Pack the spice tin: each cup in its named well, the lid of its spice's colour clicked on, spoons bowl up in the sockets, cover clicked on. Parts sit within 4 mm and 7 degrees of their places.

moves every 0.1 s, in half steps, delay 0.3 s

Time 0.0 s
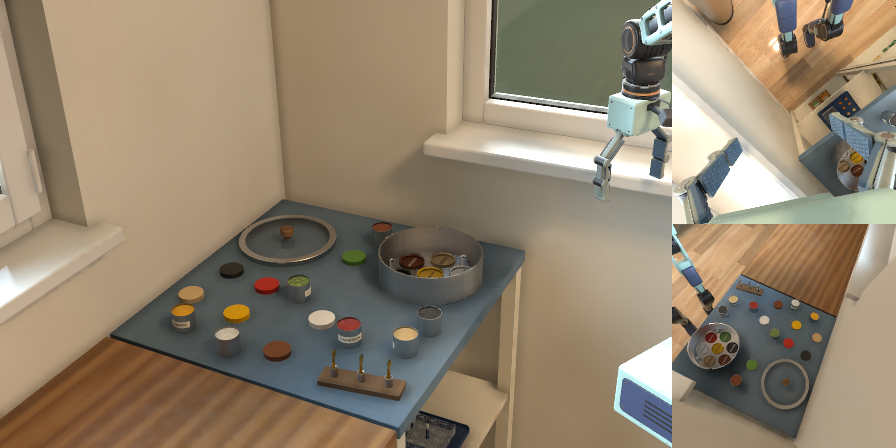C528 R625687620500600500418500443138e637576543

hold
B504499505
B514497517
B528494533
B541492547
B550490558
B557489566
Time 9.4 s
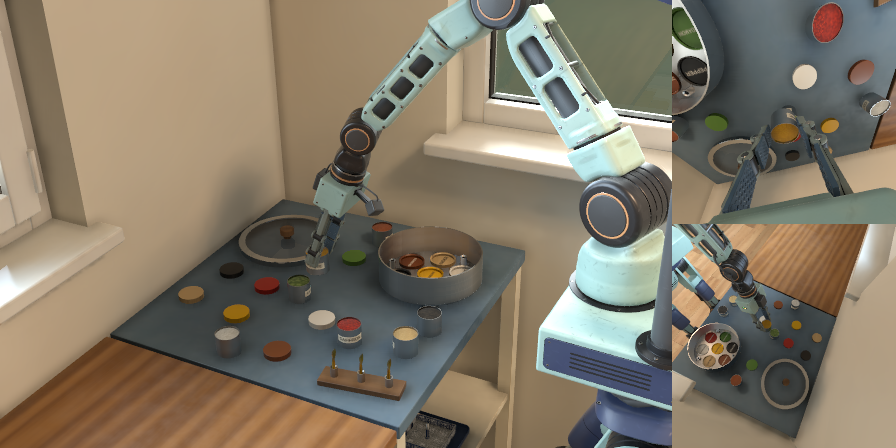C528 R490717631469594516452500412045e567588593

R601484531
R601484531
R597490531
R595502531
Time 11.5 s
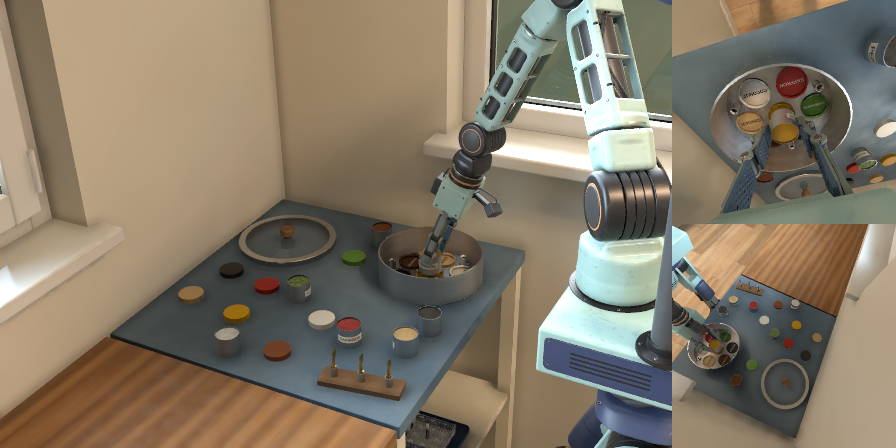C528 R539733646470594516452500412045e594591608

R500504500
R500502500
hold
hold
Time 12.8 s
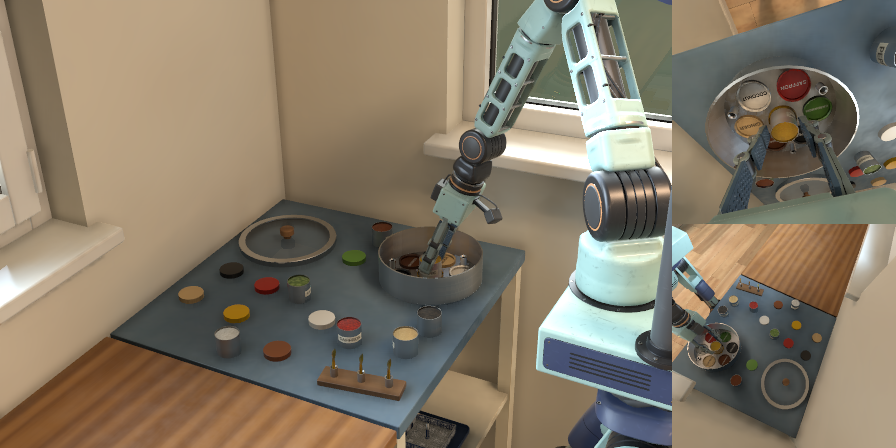C528 R539731646470594517451500413053e594590607

R465472555498534498500
R460488565498536498509
R456496567498536496500
R456500567498536496500
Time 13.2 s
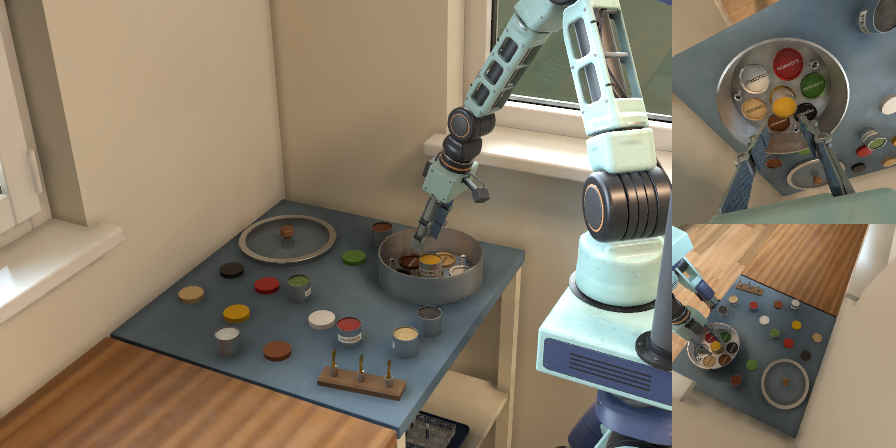C528 R534723654474594521436500423053e589587602

R458500569498536498500e442532514
R458502569500538498500e446538517
R460504567500536498500e446542517
R462506559500532500500
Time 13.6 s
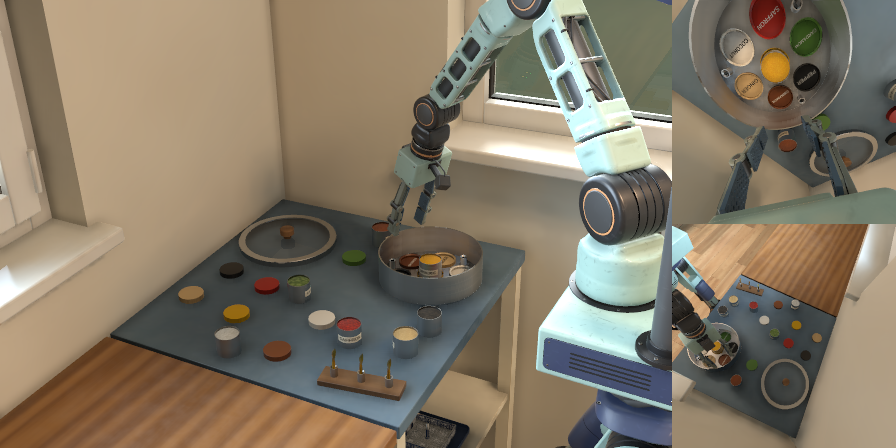C528 R524723668483596524418499443062e575593604

R469510551500528500500
R477514535500520500500
R490516518500510500500
R496512508
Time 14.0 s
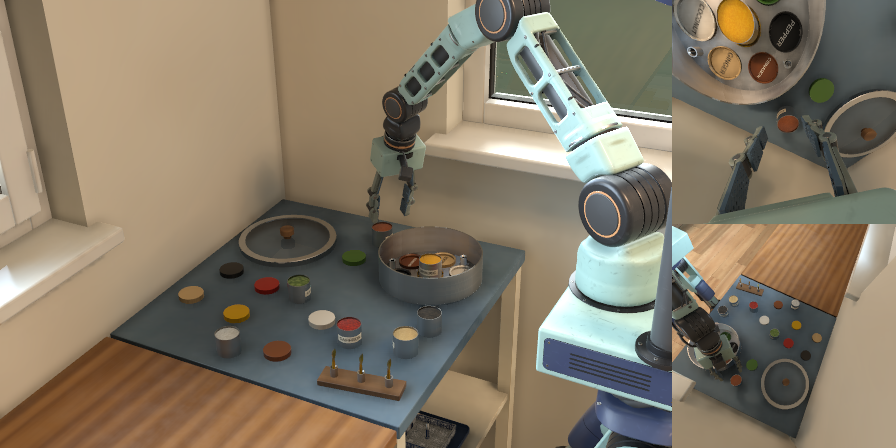C528 R516724681490596526406500466062e564602608

R500506502
hold
hold
hold
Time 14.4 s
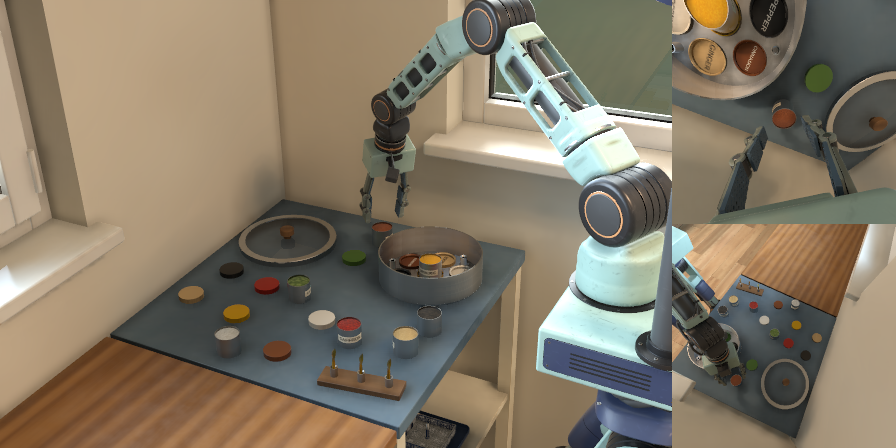C528 R514727684491596526405500470062e561605610

hold
R498522498
R498544498
R498546498
R498532498
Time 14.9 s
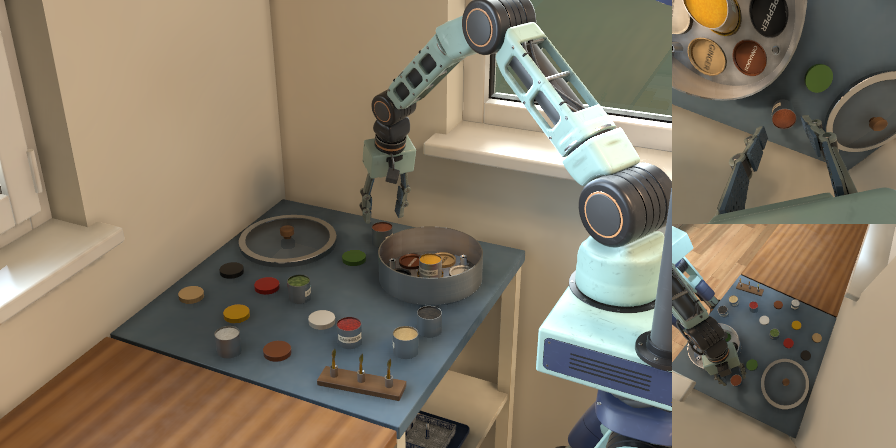C528 R514727684491596527405499470062e561606610

R500516498
R500506500
hold
R500500500500500500478
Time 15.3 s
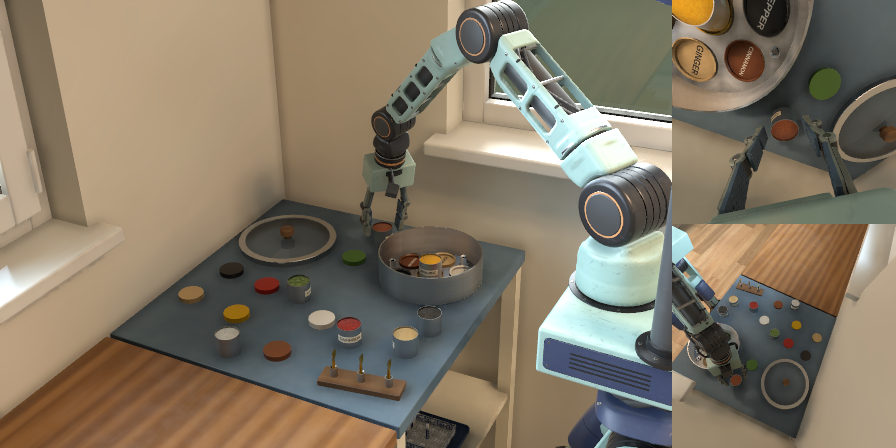C528 R514735683491596526405500470062e559610612

hold
hold
hold
hold
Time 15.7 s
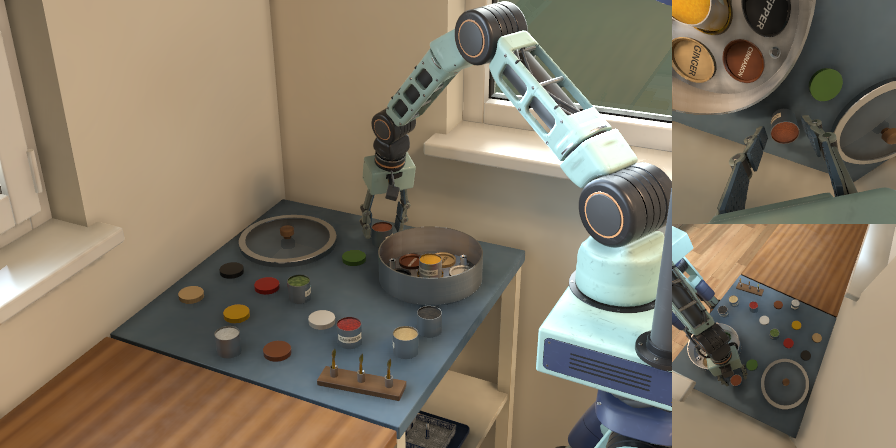C528 R514736683491596526405500470055e559610612

hold
R500496500500500500494
R500470498500502500500
R502442496500506500500
R508424484500508500500
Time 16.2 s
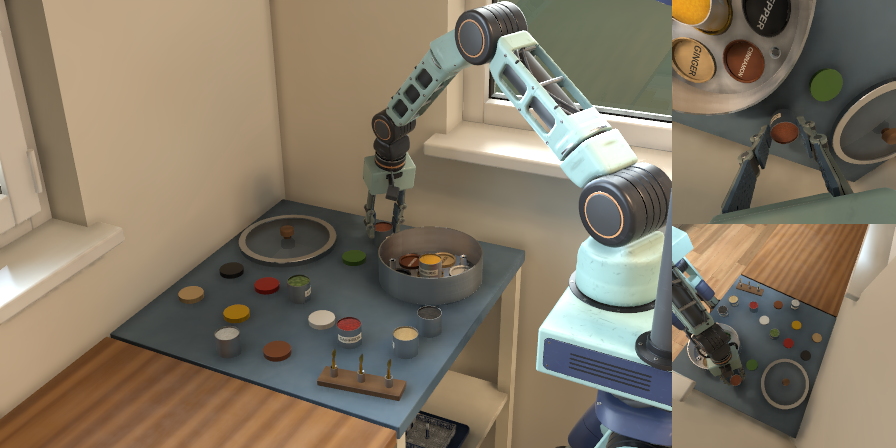C528 R514736683491596526405500470044e559610612

R517422472500510500500
R527430455500510498500
R536444439500510498500
R542466429500512500500
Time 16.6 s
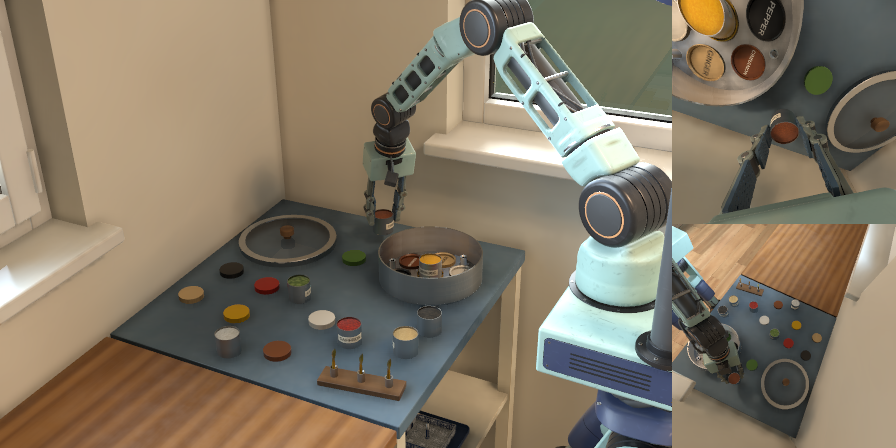C528 R515723681492596527403499474044e562600605

R544492429500512500500
R538528439498512498500
R527556453498510498500
R515566474498508498500
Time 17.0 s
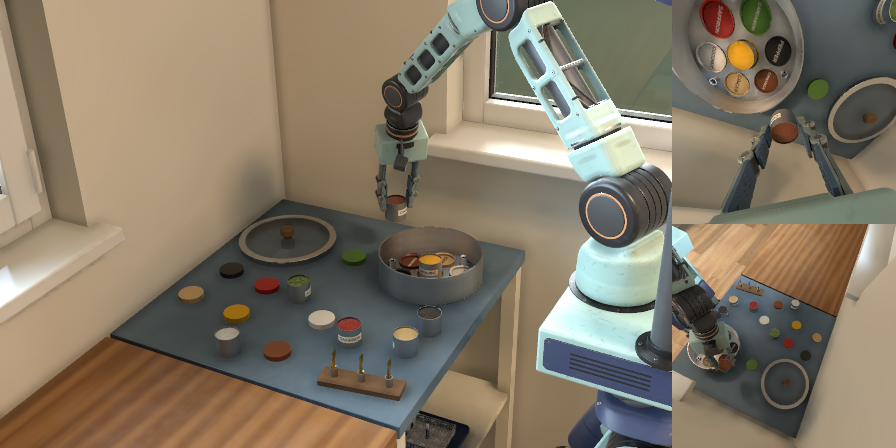C528 R523713667494596528402499482044e566588592

R506560492500508500500
R500542500
R500524500
R500510500
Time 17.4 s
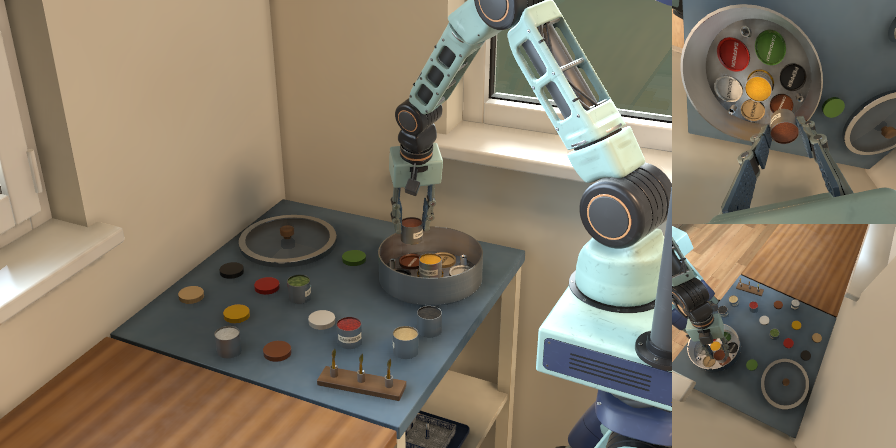C528 R528724659497596528401500489044e561591592

hold
hold
R500498500
hold
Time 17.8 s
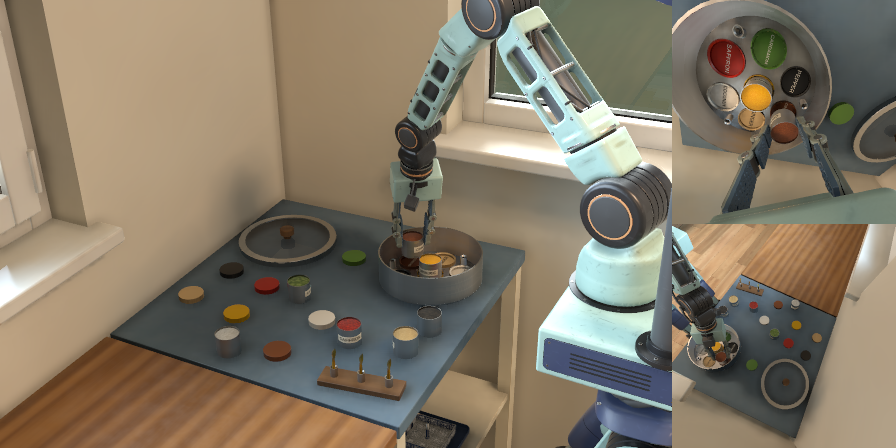C528 R528730659497596528400500491044e559593594

hold
R498510498
R498520498498500500500
R498522498
R500518500
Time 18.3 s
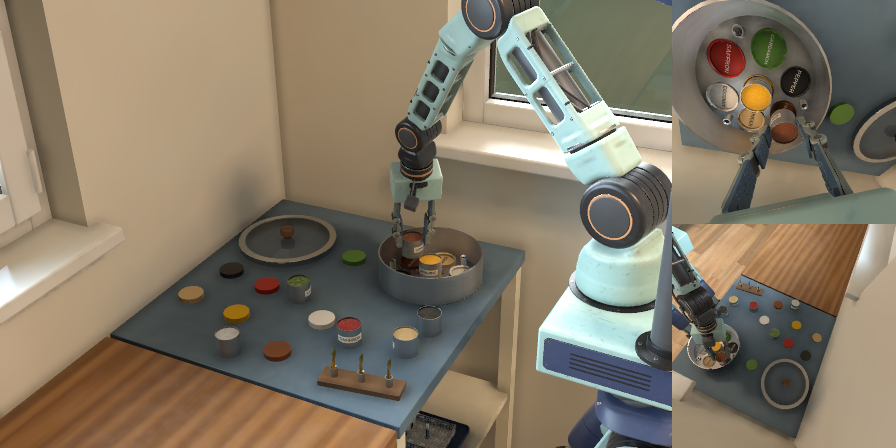C528 R528730659497596528400500491044e559594594

R500512500
R500508500
hold
R500502500
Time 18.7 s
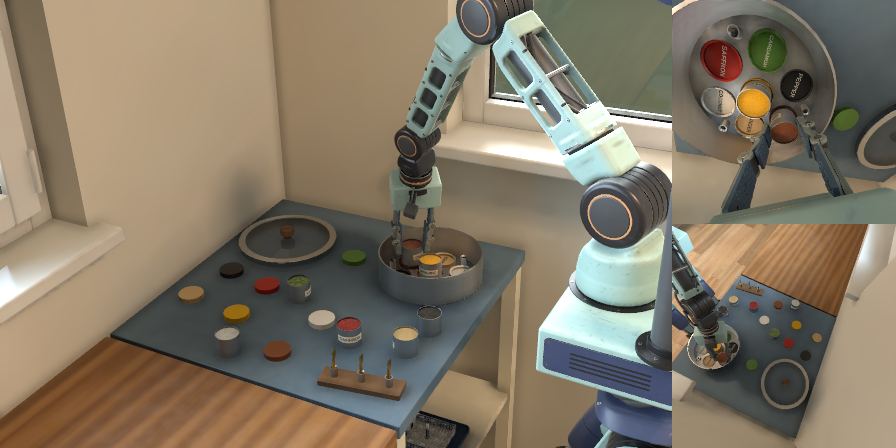C528 R528734659497596527400500491044e557596596

hold
hold
R500500500500500500510
R500500500500500500508
hold
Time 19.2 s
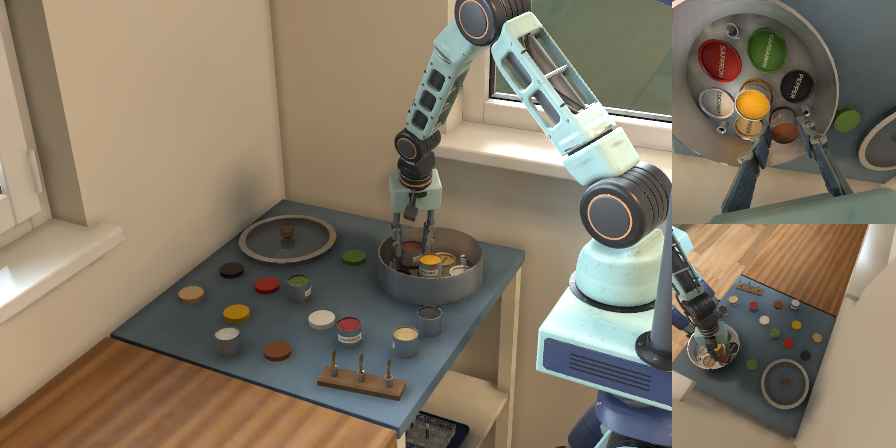C528 R528735659497596527400500491044e557596596

hold
R500496500
R500480500
R500460498
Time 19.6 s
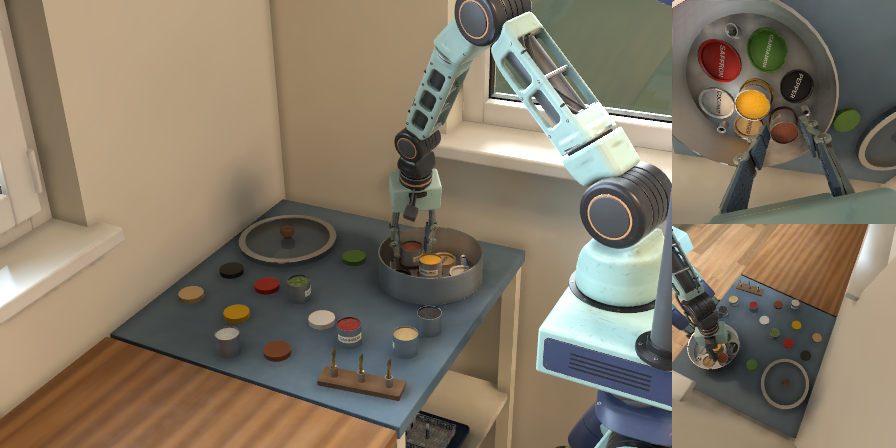C528 R528735659497596527400500491053e557597596

R496436498
R484426494498502500500
R455448479492504500500
R423478466488506500509
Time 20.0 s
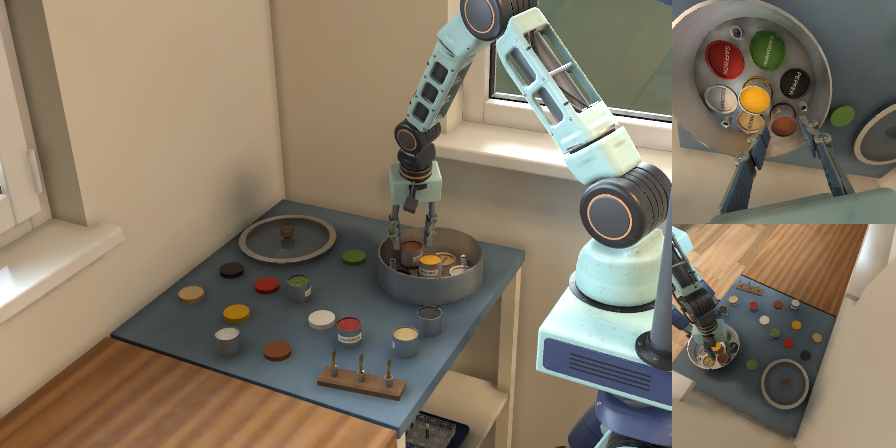C528 R527724659497596528400499491053e560592592

R407500459488506498500e464522501
R407506457488506498500
R407508455488506500500
R405508455488506502500
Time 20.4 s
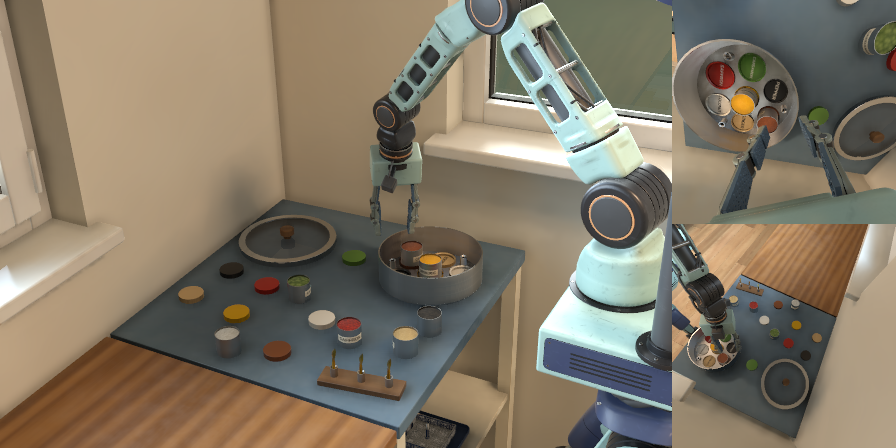C528 R511720651499598520400500495062e558592590

R407508457488506502500
R407508457488506500500
R407510457488504500500
R409512458488504502500
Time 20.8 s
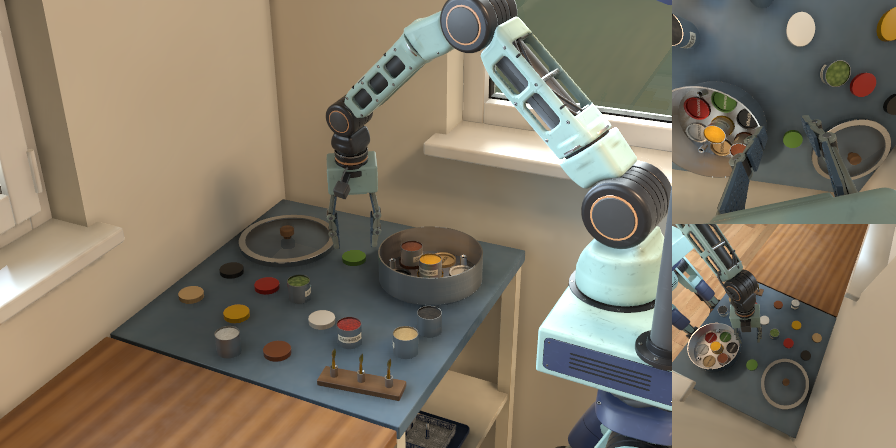C528 R493721642500599512400500499062e548599590

R425514466490506502500
R439516472490504502500
R464518483494502502500
R484518494
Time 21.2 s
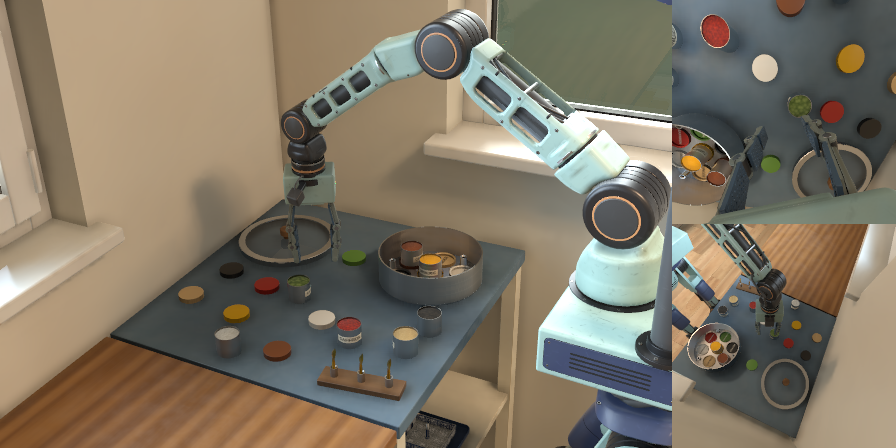C528 R475723633501600503400500503062e538610590

R496510500
hold
hold
R500500500
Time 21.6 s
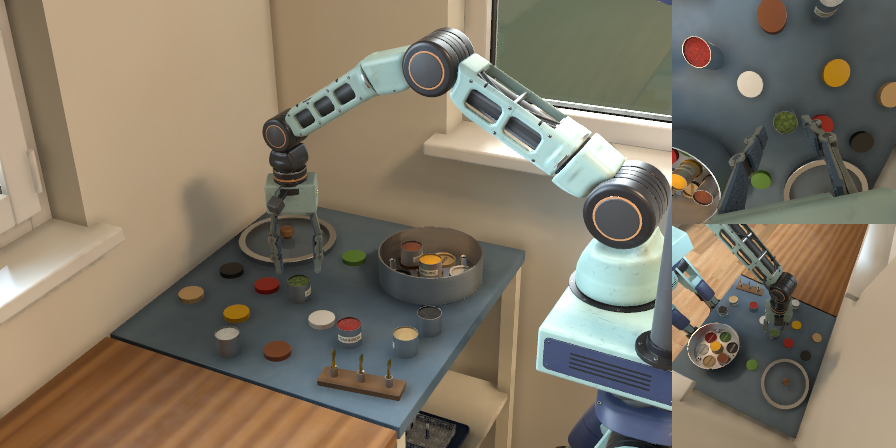C528 R469727631500600500400500504062e535615591

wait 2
R500520500
R498538500
R498540502
R498528502
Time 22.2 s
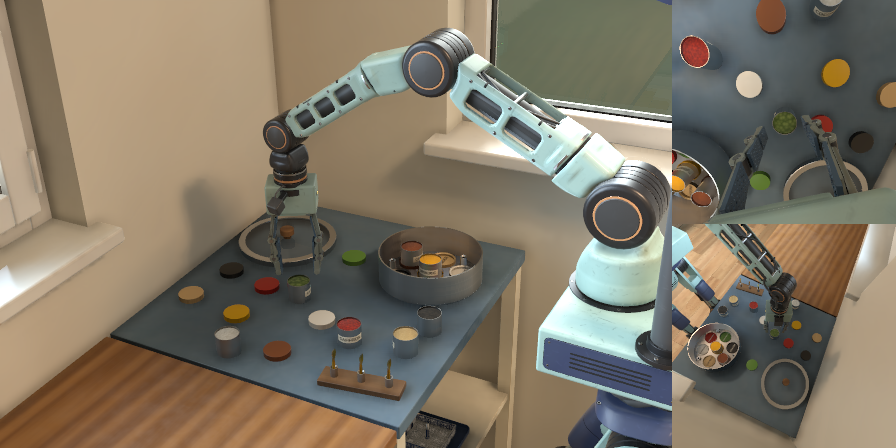C528 R469727631500600500400500504062e535615591

R502516500
R500508500
hold
hold
